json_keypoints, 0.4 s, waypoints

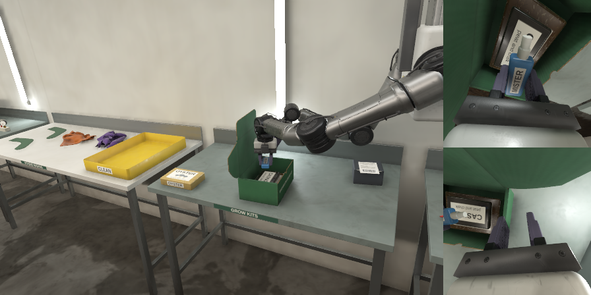R 593 -188 169, 48 7 -88, 20 -98 3, 35. L 595 -13 146, 1 0 -100, -99 -16 -1, 33. Base. Camera 300 1194 710, 36 -86 -36, -93 -35 -9
{"right": {"points": [535.4, -197.2, 274.1, 587.0, -161.4, 168.1, 598.1, -215.5, 169.7]}, "left": {"points": [594.4, -13.1, 265.7, 568.9, -17.2, 145.6, 621.5, -8.9, 145.9]}, "base": [0.0, 0.0, 0.000]}

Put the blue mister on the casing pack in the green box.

{"right": {"points": [535.4, -197.3, 274.1, 587.0, -161.6, 168.2, 598.0, -215.7, 169.7]}, "left": {"points": [592.9, -13.1, 247.4, 570.3, -16.8, 127.2, 617.1, -9.3, 127.6]}, "base": [0.2, 0.0, 0.000]}
